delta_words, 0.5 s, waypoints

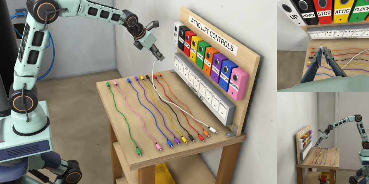R 99 628 1260, 51 78 35, 56 0 -83, 13. Base. Camera 823, 0 55 83, 100 0 0

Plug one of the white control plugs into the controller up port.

R right 3 down 87 near 19 cw 15 close 13 B500500500
